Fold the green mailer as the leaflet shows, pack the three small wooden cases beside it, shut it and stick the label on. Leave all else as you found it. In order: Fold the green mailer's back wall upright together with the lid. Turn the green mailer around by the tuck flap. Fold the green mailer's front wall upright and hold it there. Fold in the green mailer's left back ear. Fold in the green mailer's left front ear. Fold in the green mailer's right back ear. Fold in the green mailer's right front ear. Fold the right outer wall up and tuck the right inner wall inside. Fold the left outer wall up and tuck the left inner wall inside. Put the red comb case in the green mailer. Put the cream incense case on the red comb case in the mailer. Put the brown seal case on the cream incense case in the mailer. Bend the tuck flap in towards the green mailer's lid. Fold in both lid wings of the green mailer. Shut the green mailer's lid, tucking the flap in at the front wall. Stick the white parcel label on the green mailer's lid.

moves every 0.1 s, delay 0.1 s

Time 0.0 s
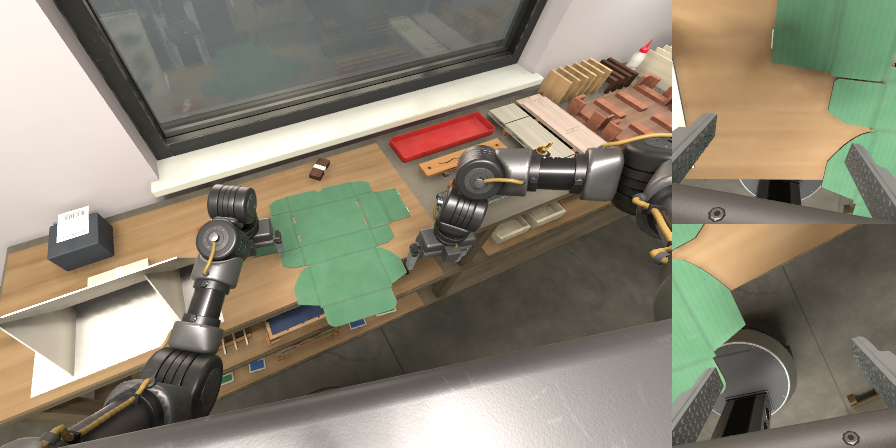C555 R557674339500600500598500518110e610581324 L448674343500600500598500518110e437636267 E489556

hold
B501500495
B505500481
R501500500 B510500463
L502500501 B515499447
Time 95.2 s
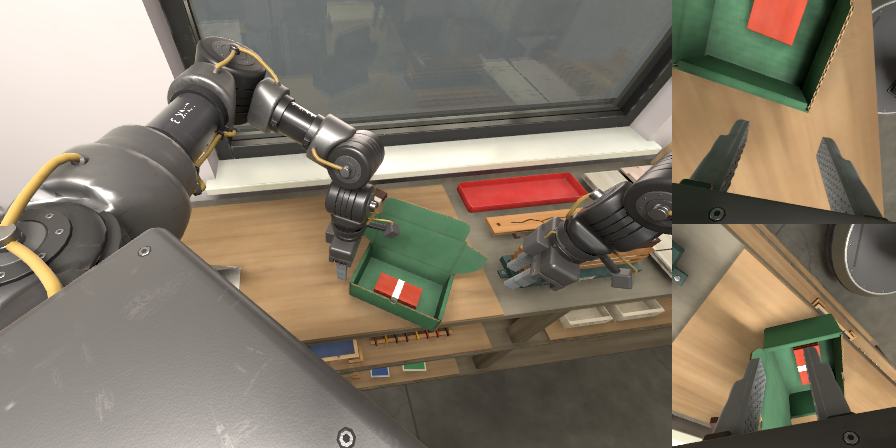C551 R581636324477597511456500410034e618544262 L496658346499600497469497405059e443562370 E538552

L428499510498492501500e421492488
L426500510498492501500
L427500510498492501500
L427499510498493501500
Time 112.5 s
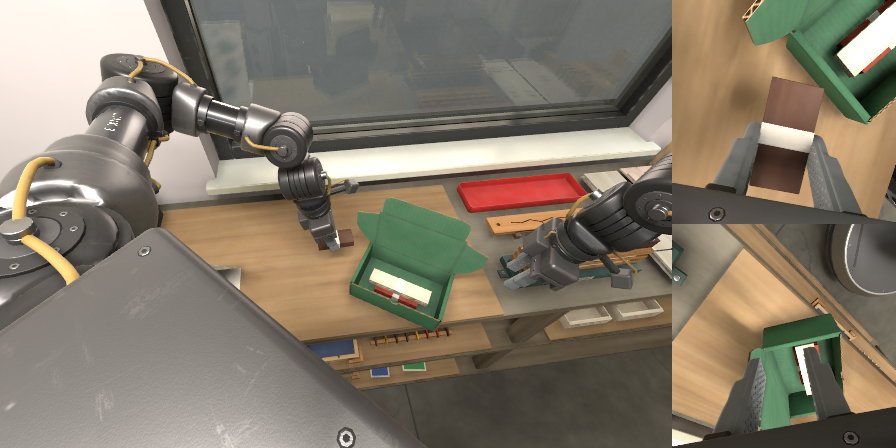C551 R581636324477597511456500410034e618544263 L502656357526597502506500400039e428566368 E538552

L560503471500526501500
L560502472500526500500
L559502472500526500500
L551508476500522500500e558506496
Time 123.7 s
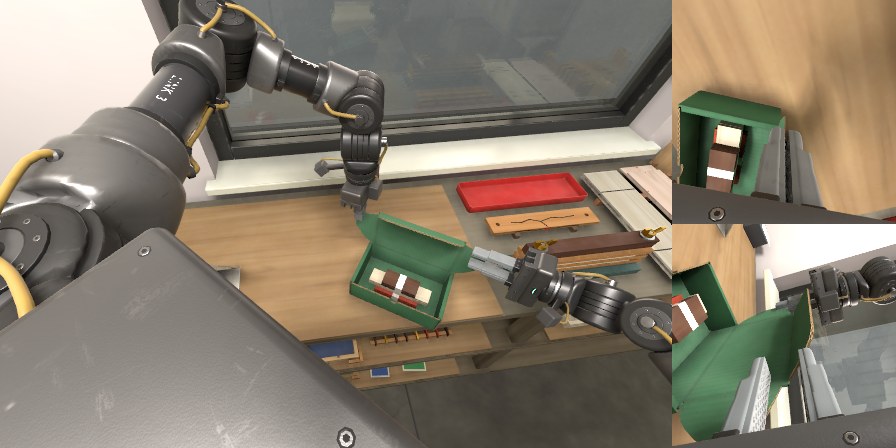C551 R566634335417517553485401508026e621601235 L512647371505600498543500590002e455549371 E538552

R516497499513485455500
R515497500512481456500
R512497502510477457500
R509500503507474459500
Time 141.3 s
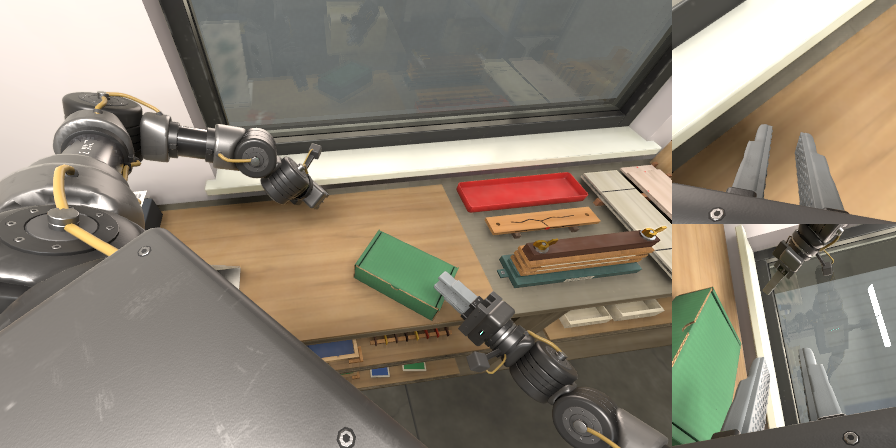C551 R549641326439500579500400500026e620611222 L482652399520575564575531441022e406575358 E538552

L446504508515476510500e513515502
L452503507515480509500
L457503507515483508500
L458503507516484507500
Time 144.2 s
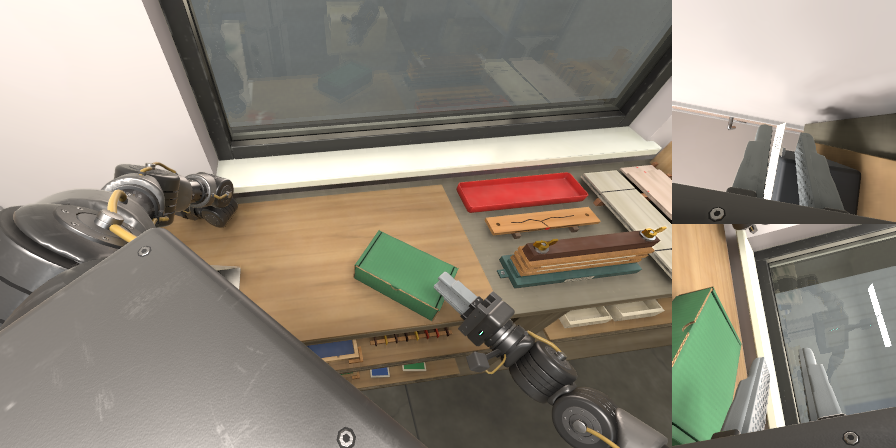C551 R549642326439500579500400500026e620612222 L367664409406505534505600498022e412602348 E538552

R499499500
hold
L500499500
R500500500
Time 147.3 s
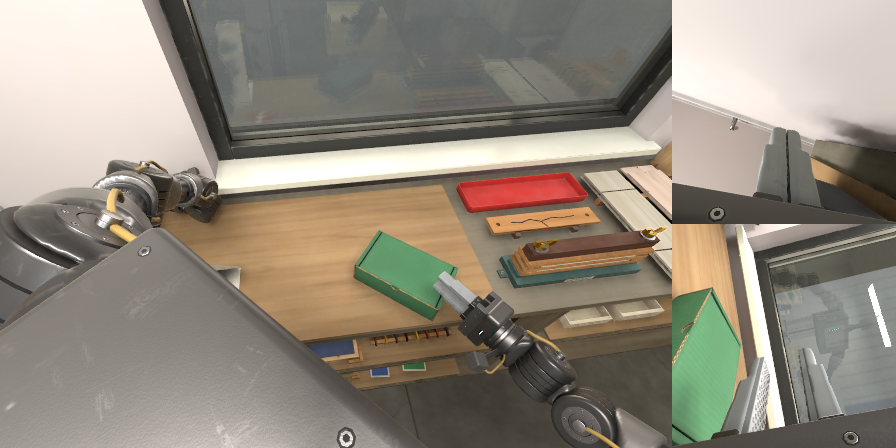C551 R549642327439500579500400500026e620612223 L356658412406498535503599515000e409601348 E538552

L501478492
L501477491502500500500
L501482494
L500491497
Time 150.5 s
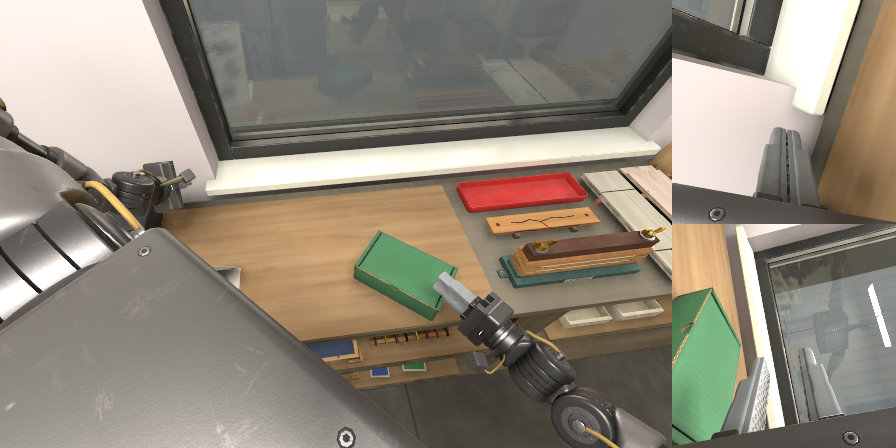C551 R549642327439500579500400500026e619612223 L401645402511559580509579440000e376544336 E538552

L548491484506530499500
L551489482506530500500
L557487478503530502500
L561484476501529504500
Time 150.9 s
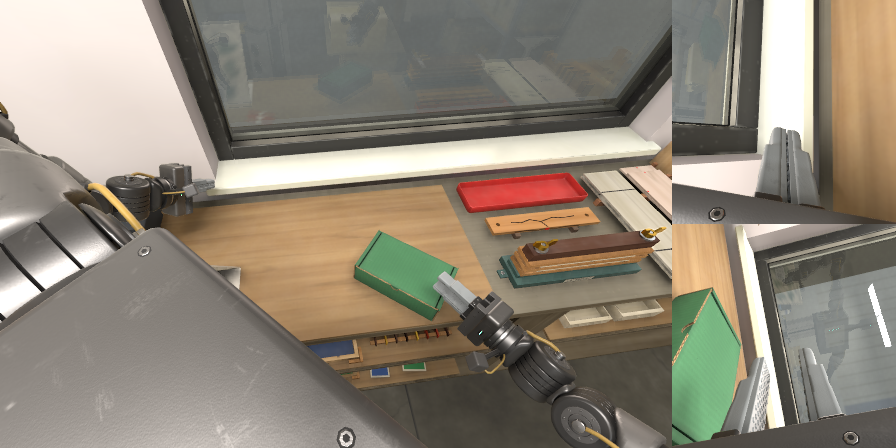C551 R549642327439500579500400500026e620612222 L423641394546554571483583448000e376544336 E538552

L564482473499528505500
L564481471498527505500
L563481471498527504500
L562481471499528502500
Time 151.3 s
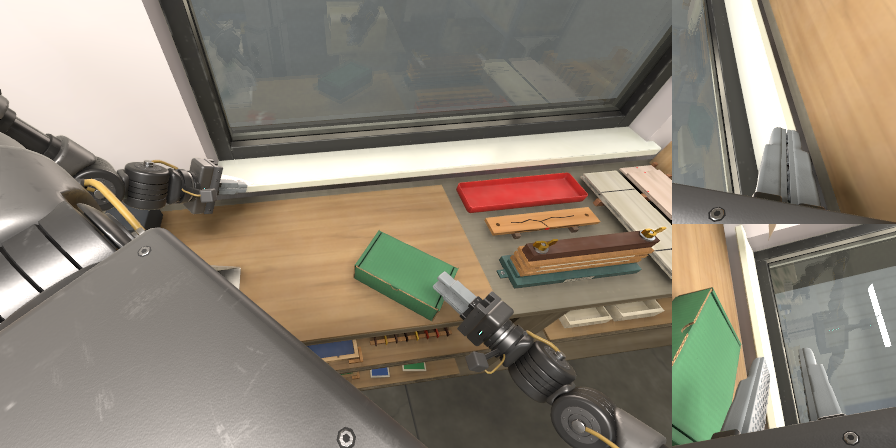C551 R549642327439500579500400500026e619612223 L445635385563558552462581456000e376539337 E538552

L562482471501528500500
L561482471502527499500
L563483470502528497500
L563484470502528495500
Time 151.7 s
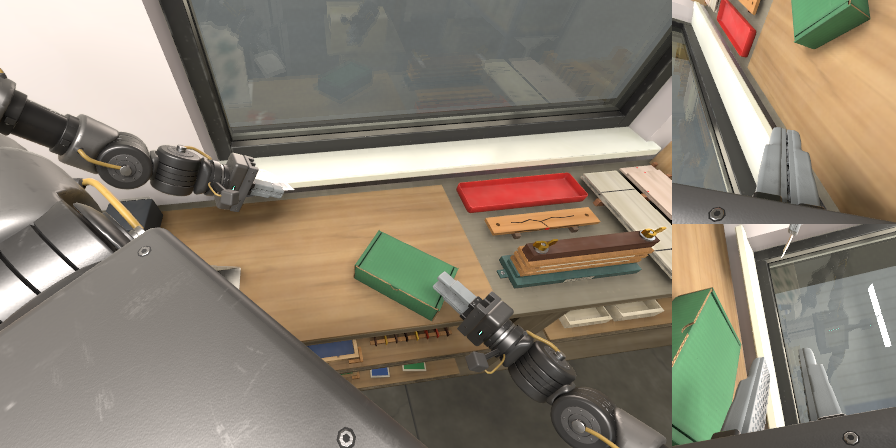C551 R549642326439500579500400500026e620612222 L470628373577557527449582474000e377540337 E538552

L562489470502528493500
L559493469502527492500
L554499470501526491500
L547504473500524491500
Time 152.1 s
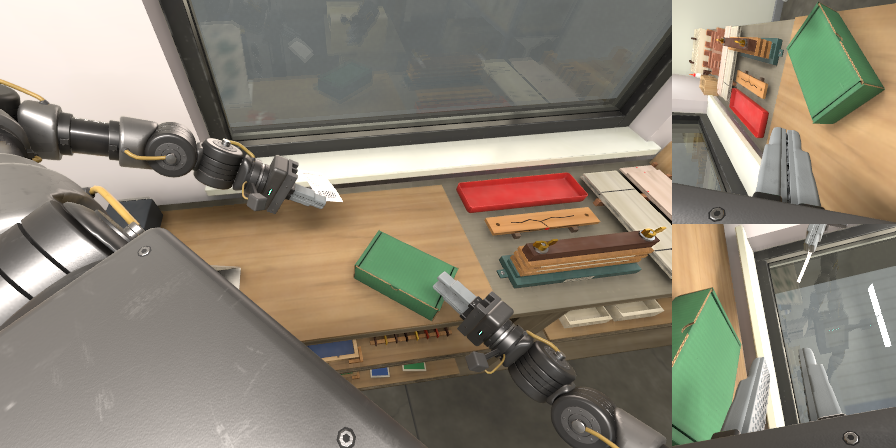C551 R549642326439500579500400500026e620612222 L496624359588547494452588498000e381566341 E538552

L543510473498523490500
L538514474497521490500
L535518475497520489500
L533520476496519488500
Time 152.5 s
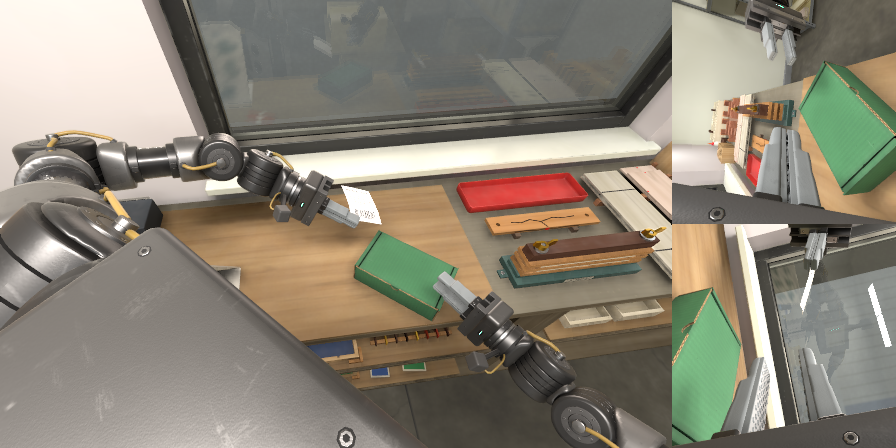C551 R549642327439500579500400500026e619612222 L512629349587534465467594508000e395589345 E538552

L531522475495519487500
L530523475495518487500
L530523476494516486500
L529522477494514485500
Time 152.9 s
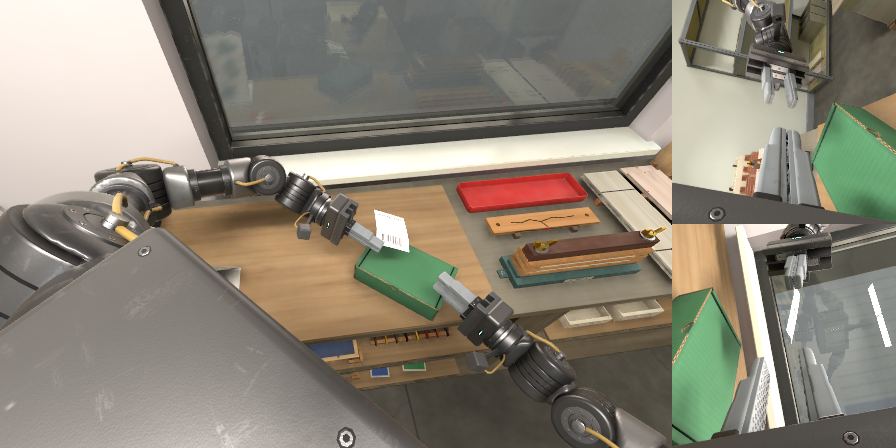C551 R549642326439500579500400500026e620612222 L523637340582517445484598507000e409601347 E538552

L519514485496509490500
hold
hold
hold
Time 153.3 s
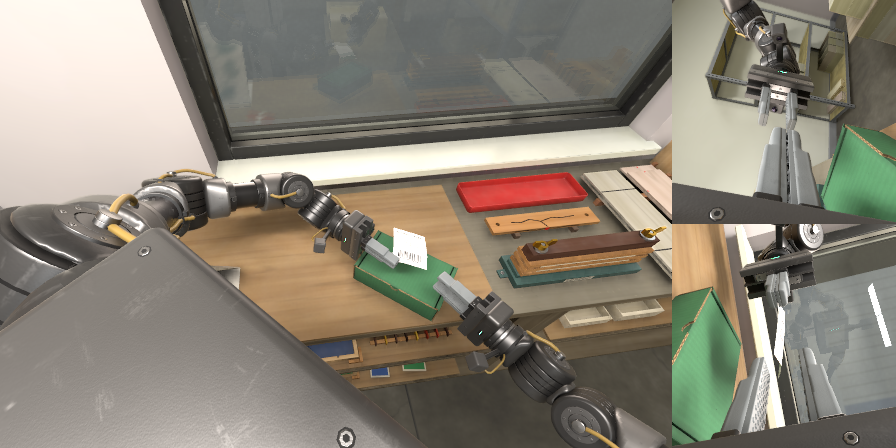C551 R548642327439500579500400500026e619612222 L529642335576505436496600503000e423608348 E538552

hold
hold
hold
L501501500
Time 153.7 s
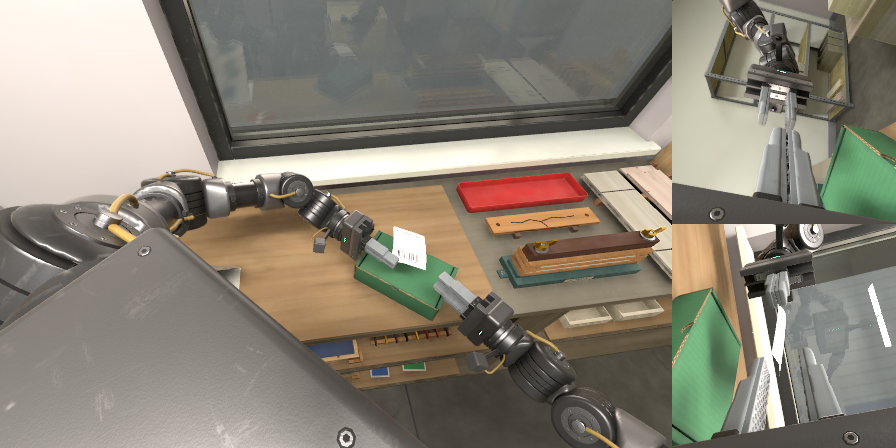C551 R548642326439500579500400500026e619612222 L529642335577505436496600503000e423608348 E538552

hold
L500500500
hold
hold
R495504506500500500508
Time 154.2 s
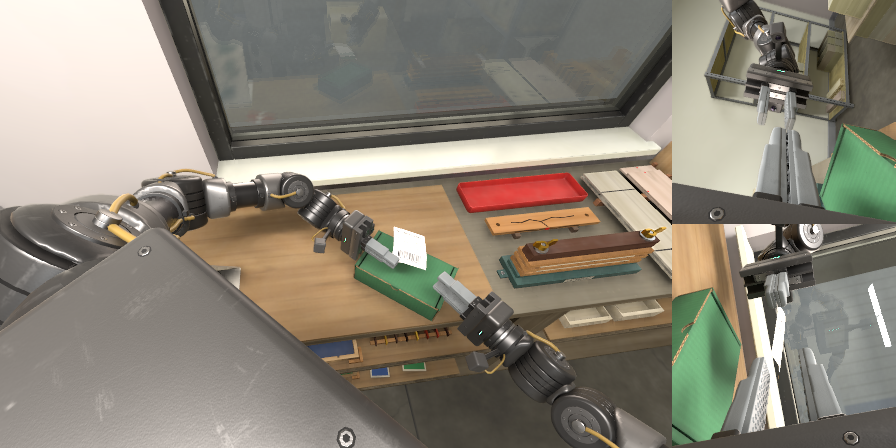C551 R549642326439500579500400500026e619612222 L529642335577505436496600503000e423608348 E538552

R489507513
R485507518
R485504519
R485501519e488502520
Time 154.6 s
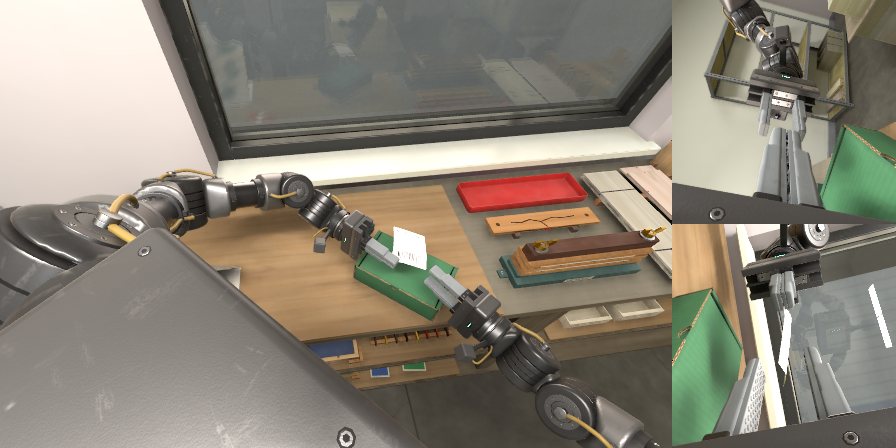C551 R544644333439500579500400500034e614614228 L529642335577505436496600503000e424608348 E538552

R486499517
R491499511
hold
hold
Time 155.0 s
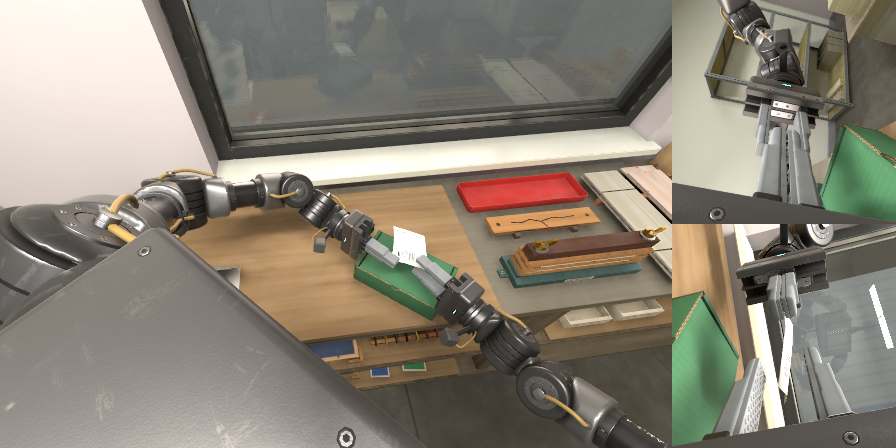C551 R540644337438500579500400500034e611614233 L529642335577505436496600503000e423608348 E538552

hold
hold
R500500500500500500466
hold
hold
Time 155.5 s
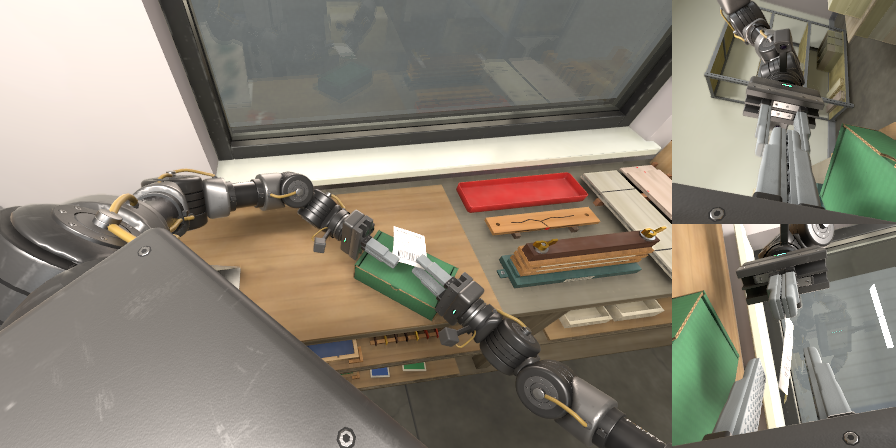C551 R540644337439500579500400500034e611614233 L529642335577505436496600503000e423608349 E538552

hold
hold
hold
hold
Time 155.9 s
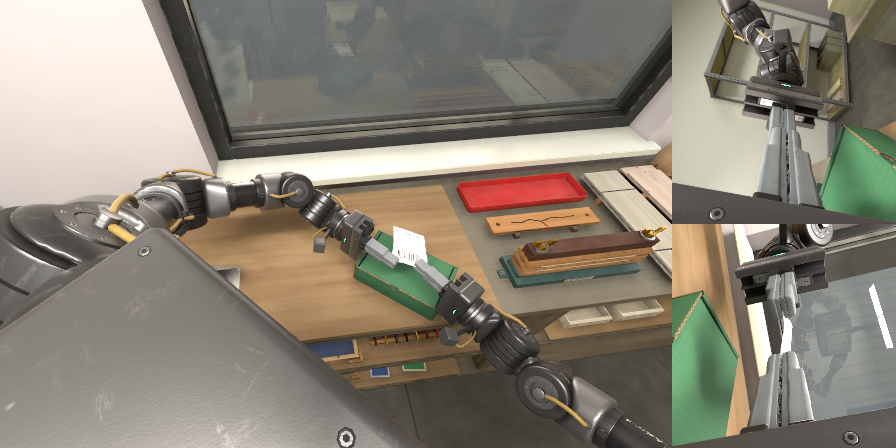C551 R540644337439500579500400500000e611614233 L529642336577505436496600503000e423608349 E538552

hold
R500500500 L500499500500500499524
hold
hold
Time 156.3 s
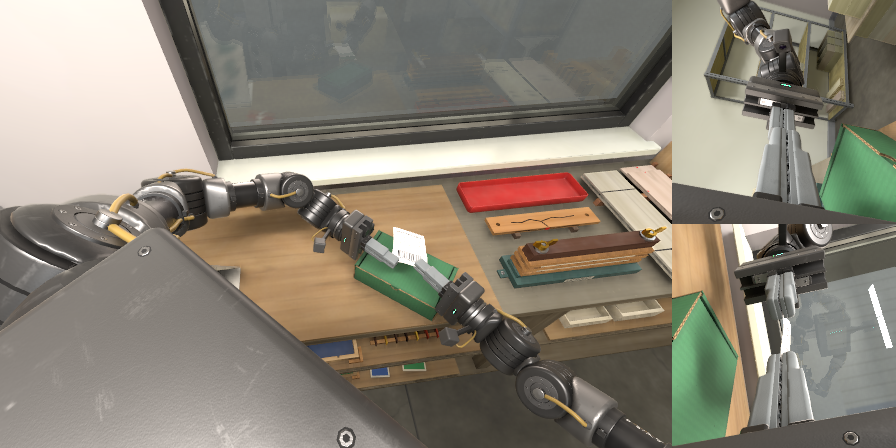C551 R540644337439500579500400500000e611615233 L529642336577505436496600503006e423608349 E538552

hold
hold
hold
hold
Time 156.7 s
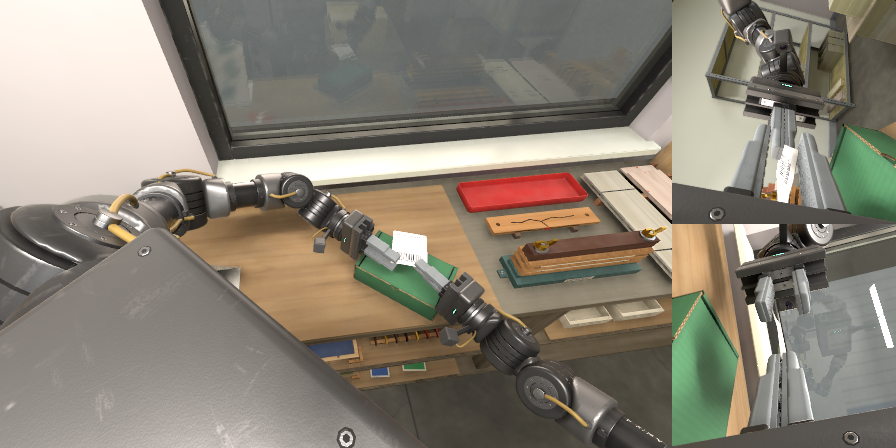C551 R540644337439500579500400500000e611614233 L529642336577505436496600503024e423608348 E538552

hold
L495500504
L485501513501500500500
L482500522509501500500
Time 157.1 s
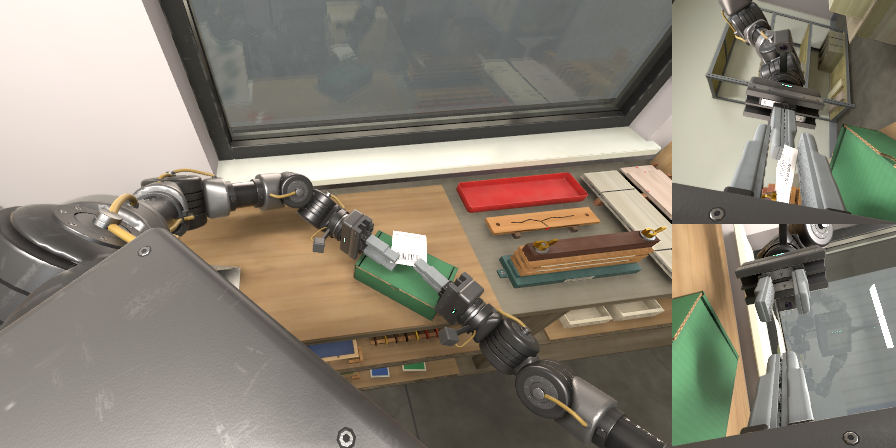C551 R540644338439500579500400500000e611614234 L527642338577505436497600504024e422607349 E538552

L489496526523502500500
R501502500498502500500 L501492526535505499500
R502506499496505500500 L508490525542508499500
R503509498494508501500 L513489523544511500500
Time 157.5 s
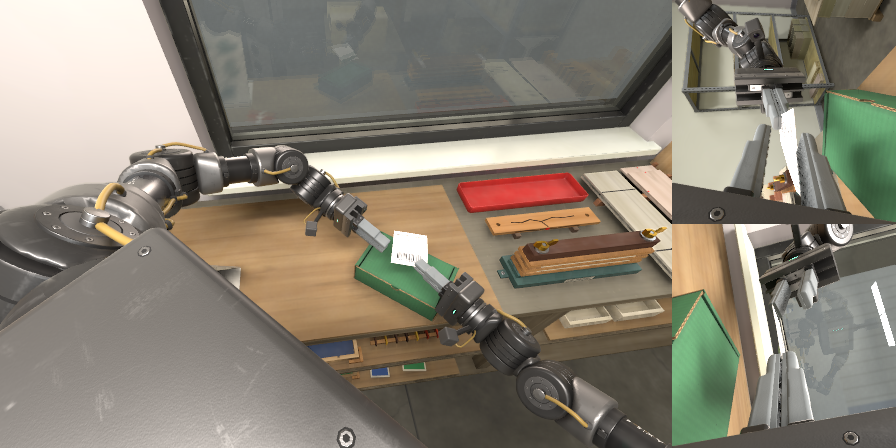C551 R540644337440501580500400502000e612614233 L525640346574525438499593536024e422598354 E538552

R503510497494510501500 L514489523544514501500
R503510498494511501500 L515494520542517502500
R502511498495511501500 L518499516541520503500
R503511498495511502500 L523508508539523504500
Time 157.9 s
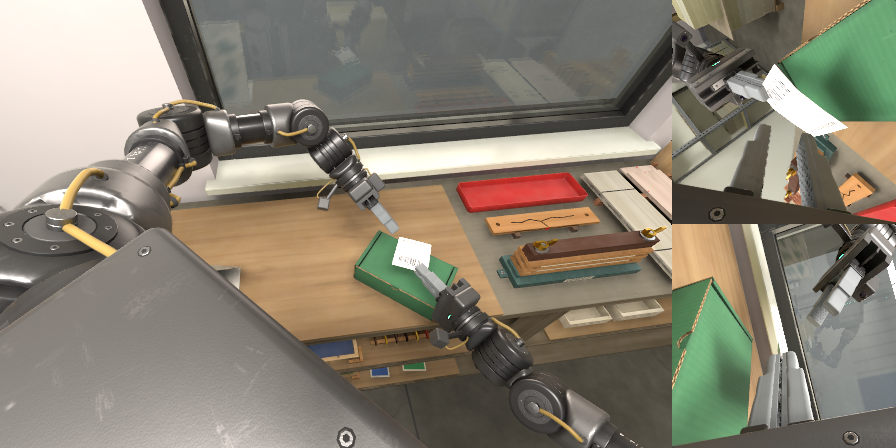C551 R541648337451507587502400510000e610618230 L530637355562560450511557581024e429584364 E538552

R503510498496511503500 L529516501538525506500
R504510499497511503500 L533524495536527508500
R503511498498511503500 L535528492535529510500
R502508499498509502500 L528523494527524509500
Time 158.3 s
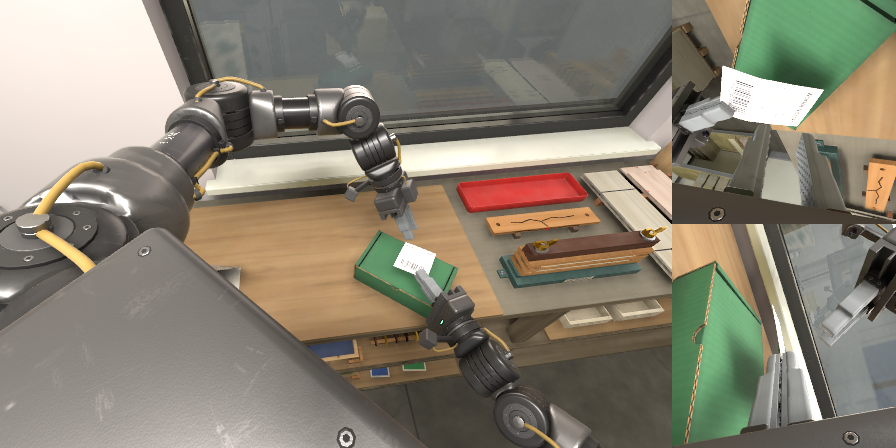C551 R543652336464510593507401514000e606623226 L542644355542585469540513591024e449576368 E538552

R501504499499505501500 L514512497514513505500
L503503499504504502500
L498500500
hold
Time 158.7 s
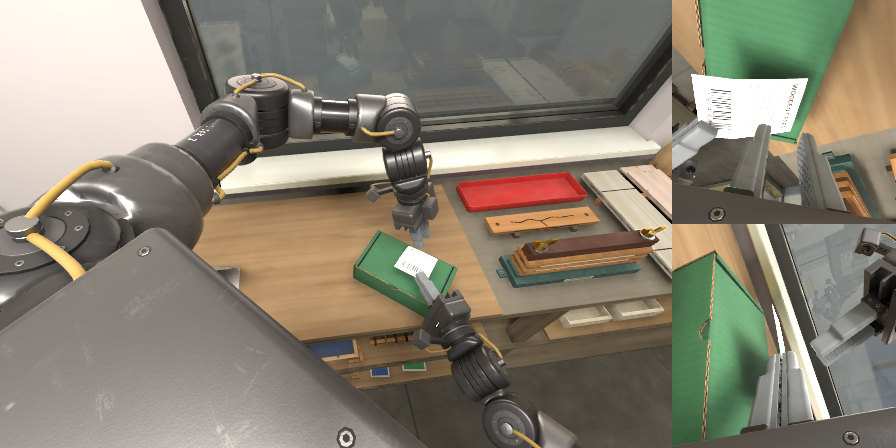C551 R543654336470511595510402515000e602626225 L547649354531593479555500584024e465573367 E538552

hold
hold
R502500500
L500499499
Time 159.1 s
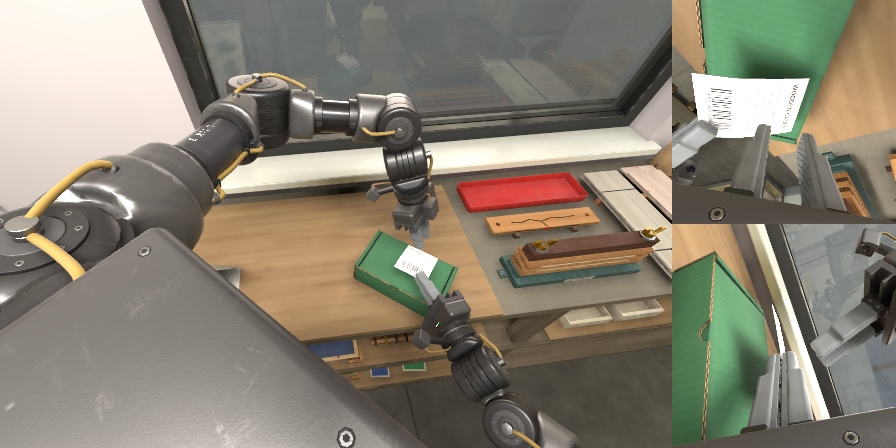C551 R543654336470511595510402515000e602626225 L547649354531593479555500584024e465573367 E538552

L500500499
hold
hold
hold
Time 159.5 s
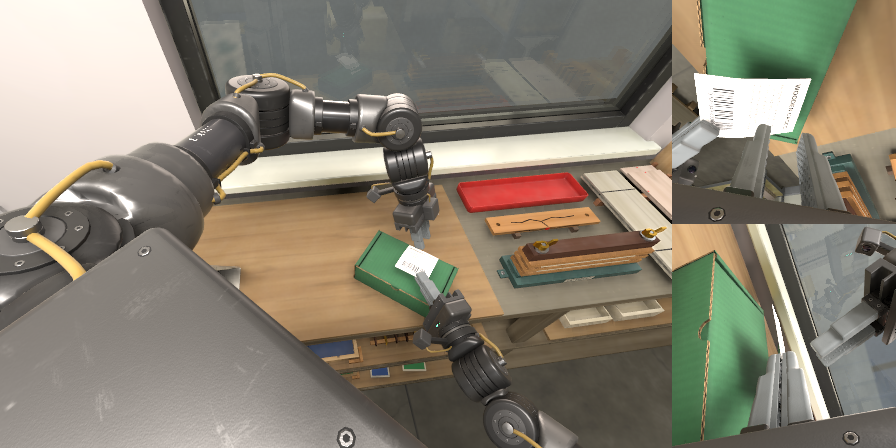C551 R543654336470511595510402515000e603626225 L547649354531593479555500584024e466573367 E538552

R500505500 L501509497
R500511500500501500500 L502518495
R499515500 L503525493
R499515500 L504524494
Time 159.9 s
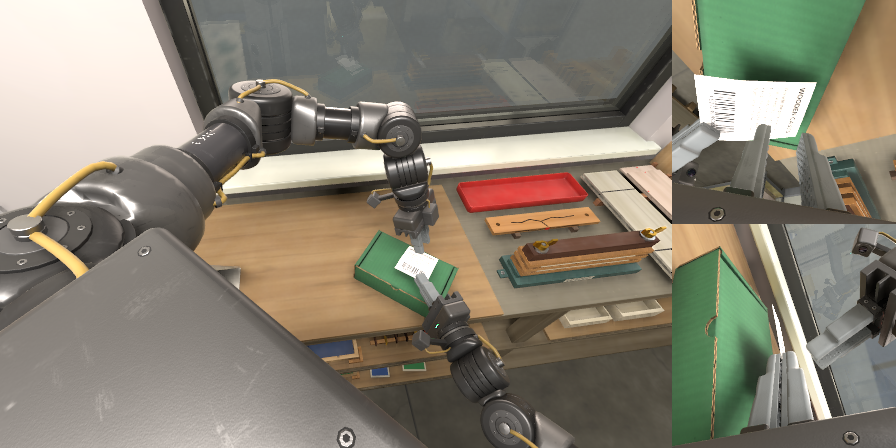C551 R543658336471511595510402515000e601627225 L548654352531593479555501584024e467577366 E538552

R499515501 L504523494
R500514501e494503503 L503522495
R500509500e496501503 L502518496
Re499500501 L501514498
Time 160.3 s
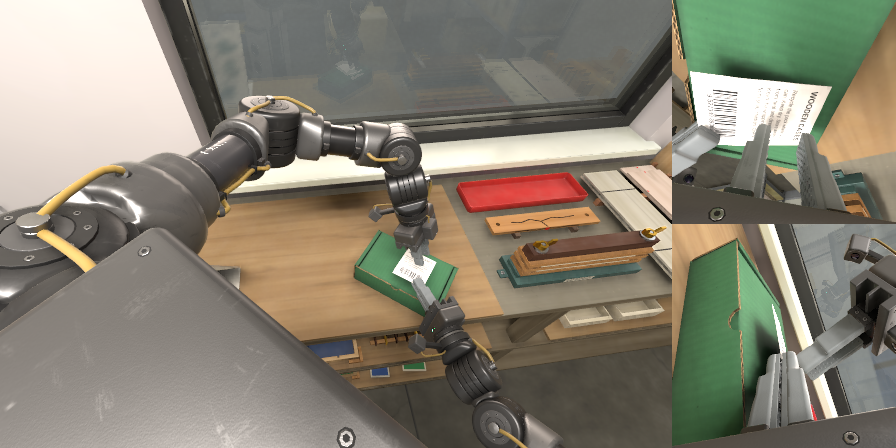C551 R543663336471511595510402515000e598629225 L549662350531593479555501584024e469581364 E538552

L500511500
L499510500
hold
R500498500501501500500 L500506501501500500500
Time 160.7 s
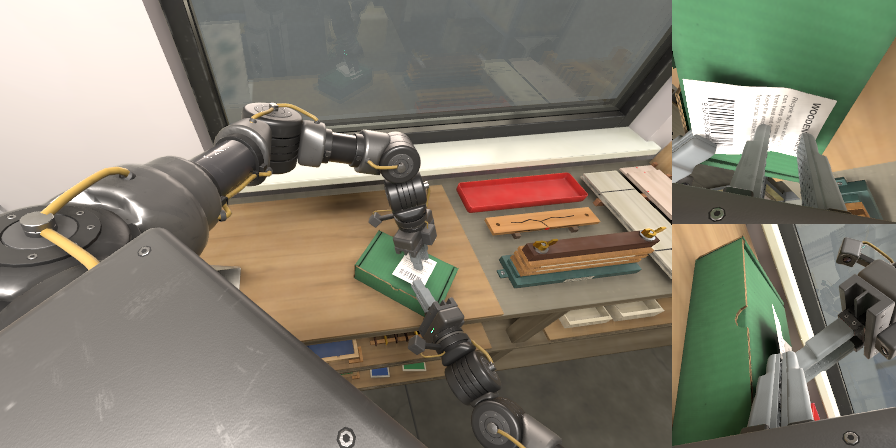C551 R543664337471512595510402515000e598629226 L550666350532592479555501584024e470583364 E538552

hold
hold
hold
R501495498501500500512
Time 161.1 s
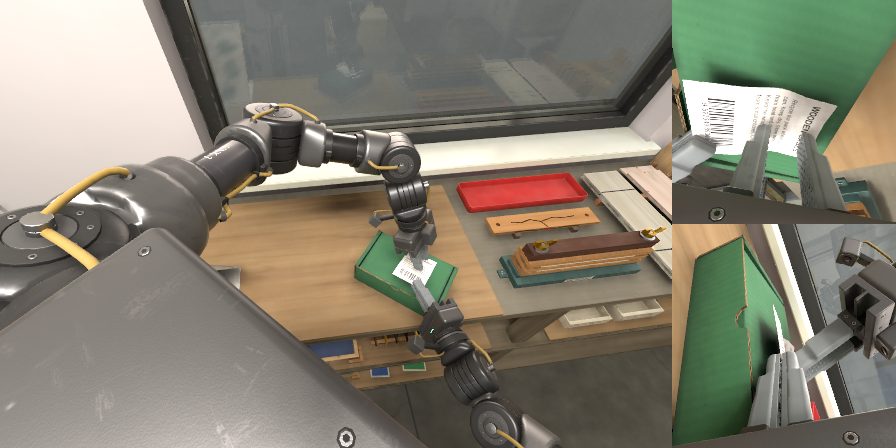C551 R543664337472512595510402515000e598629225 L550666350531592479555501584024e470583364 E538552

R502492494
R505491485
R507495476
R509495472
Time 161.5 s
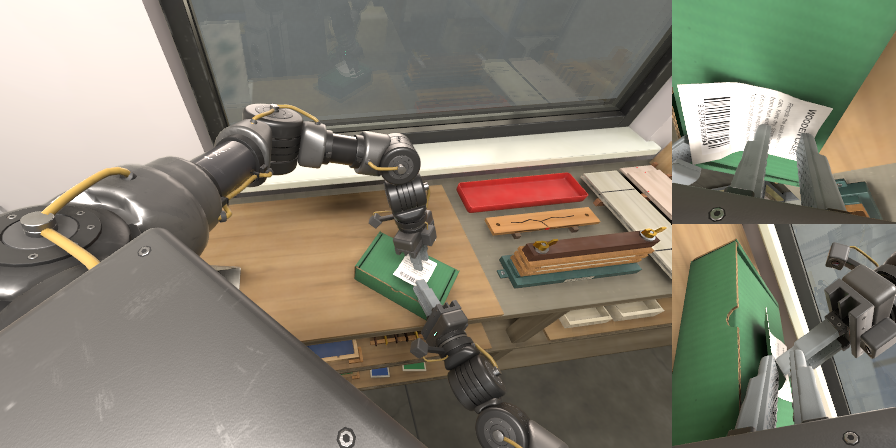C551 R544661333472511595510402515012e600628223 L550666350532592479555500584024e470584363 E538552

R509491472 L499501500
R510483470 L499493500
R510476468e524488474 L498486499
R511472466e525485473 L494485491
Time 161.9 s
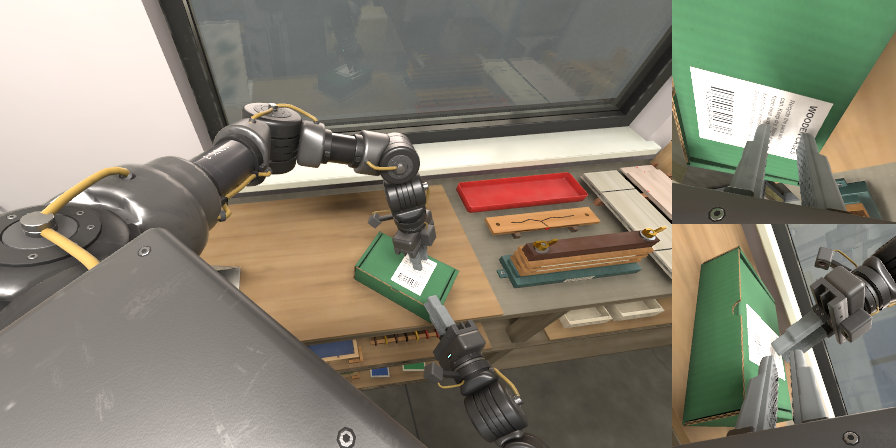C551 R548655319472512595510402515012e609625210 L549664350532593479555500584024e468582363 E538552

R510473468e522486475 L488492481
R506483479 L485497476
R502492491 L485500478
L490506485
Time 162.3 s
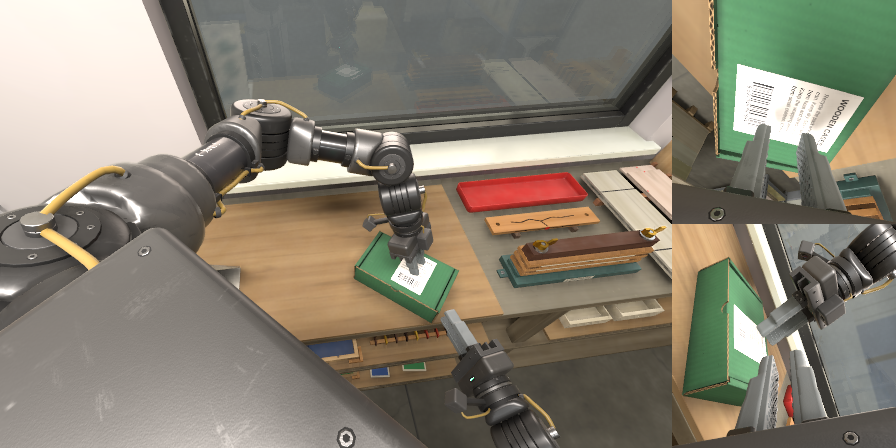C551 R551647310472511595510402515012e615621204 L544662342532593480555500584024e464583365 E538552

L496511495
R500501501 L500514499
L501513500
L500509499
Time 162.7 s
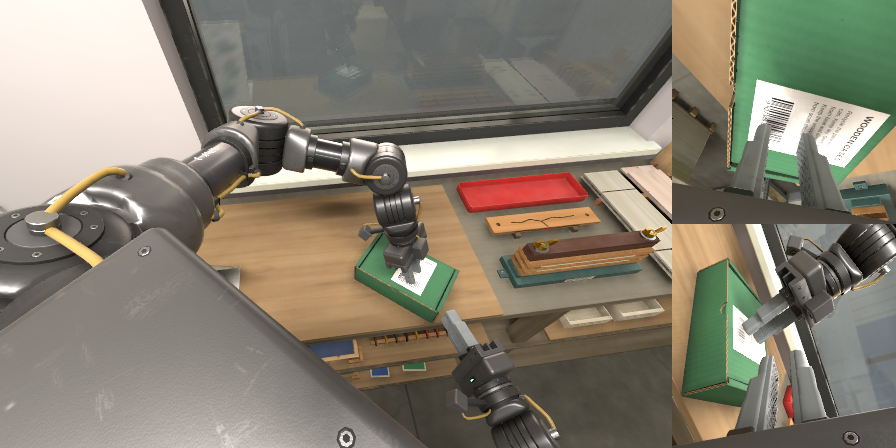C551 R551647310472511595510402515012e615621203 L543666340532593479555500584024e463585364 E538552

hold
hold
hold
hold
hold
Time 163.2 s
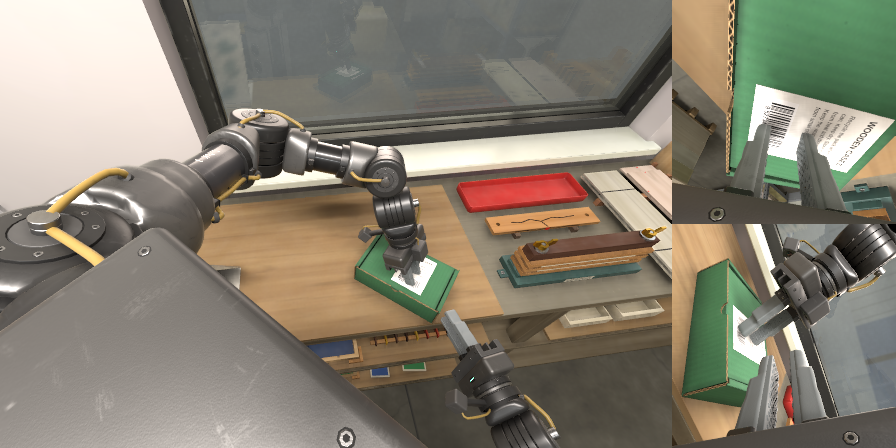C551 R551647310472511595510402514012e615622203 L543667341532593480555499584024e463586364 E538552

hold
R500500501
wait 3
R502494495500500500533 L499490501499500501521
R503487489 L495476502
R505482485 L484465507500500500500
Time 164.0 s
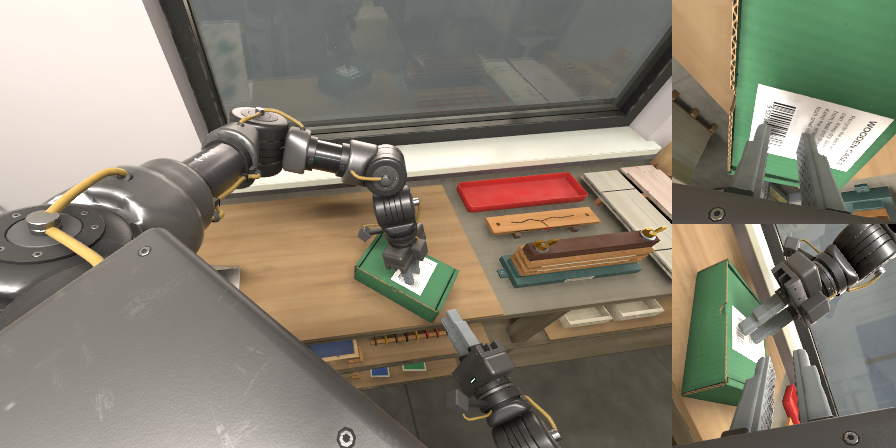C551 R551645308472511595510402515032e616621201 L543663341531593479555500584029e462584364 E538552

R504483485 L470464511
R502489490 L460465516
R499495496 L456467518
L456469519
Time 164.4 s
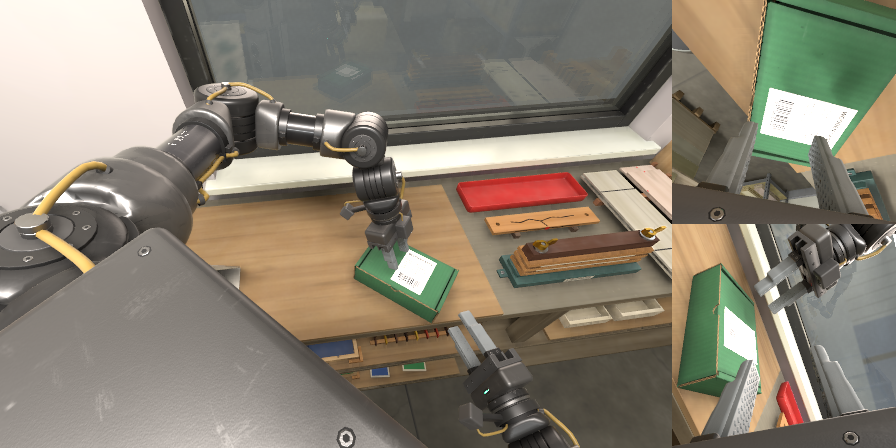C551 R553640305472511595510402515045e618619198 L529649347532593480555500584045e448575369 E538552

L459470518
L473481511
L488491504
hold
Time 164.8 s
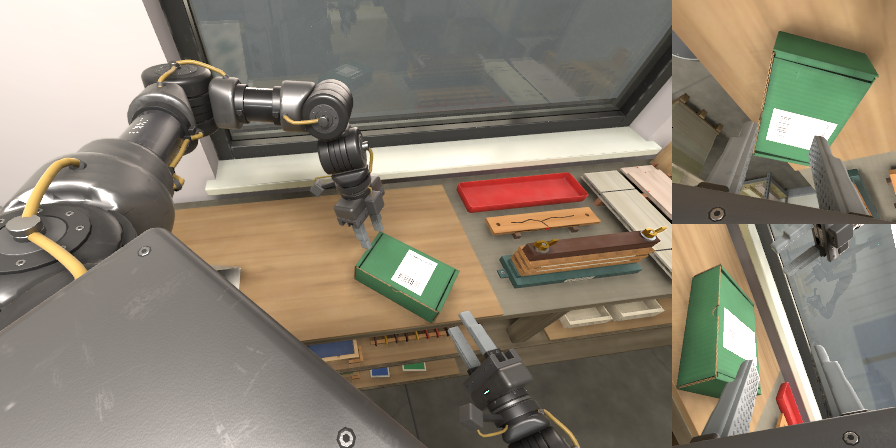C551 R553640304472511595510402514045e619619198 L517641351532593480555500584045e436569369 E538552

hold
hold
hold
hold
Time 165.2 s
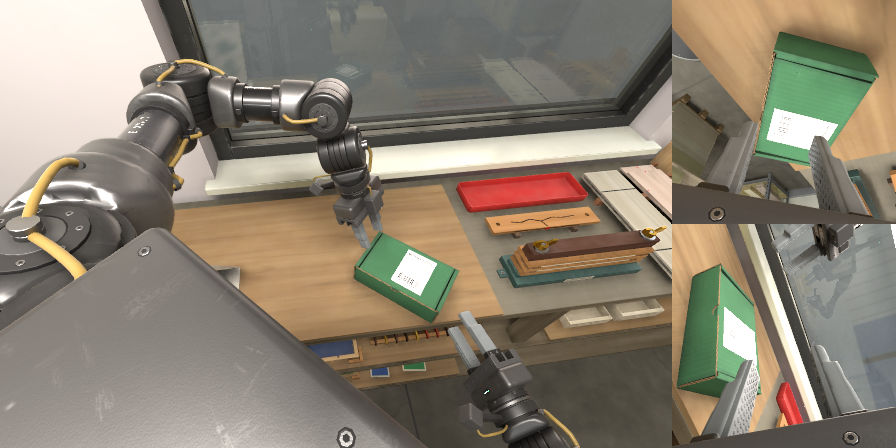C551 R552640304472511595510402514045e618619198 L517641351531593479555500584045e436569369 E538552

L499500501
R499500500 L499500501
hold
hold
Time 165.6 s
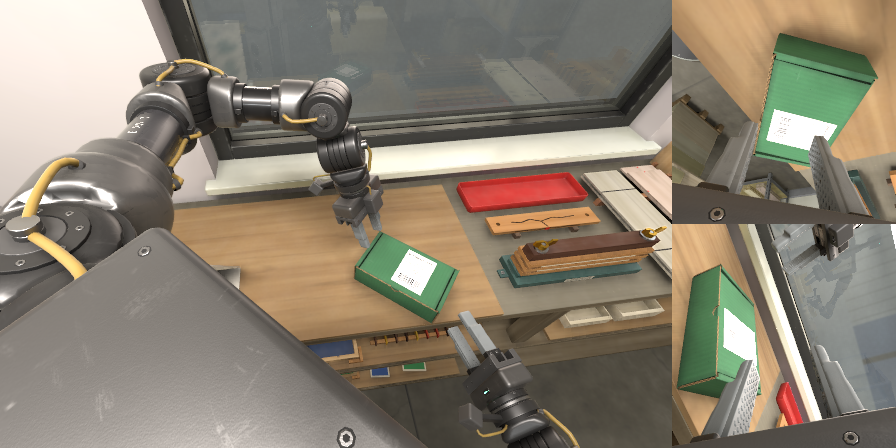C551 R552640304472511595510402514045e618619198 L517641352531593479555500584045e435569369 E538552

hold
hold
hold
hold
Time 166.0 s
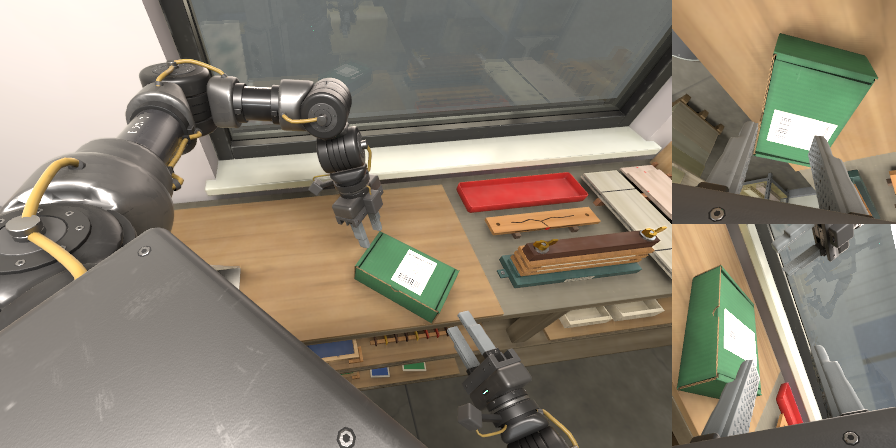C551 R552640304472511595510402514045e618619198 L517641352531593479555500584045e435569369 E538552

hold
hold
hold
hold
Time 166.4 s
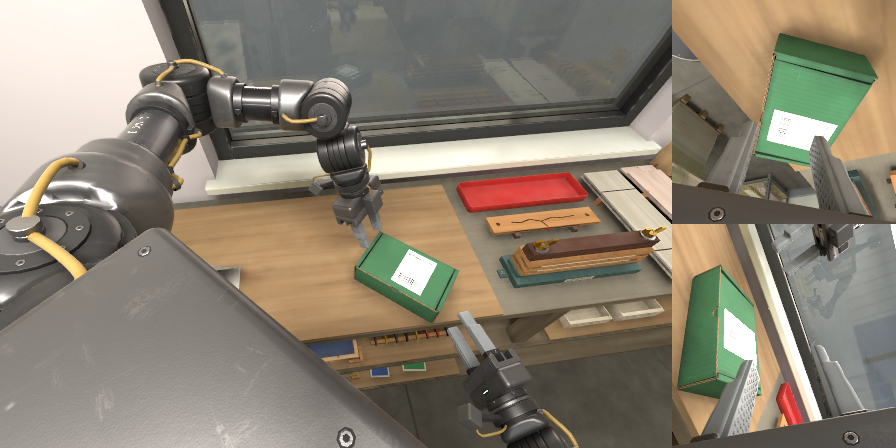C551 R552640304472511595510402514045e618619198 L517641352531593479555500584045e435569369 E538552

done
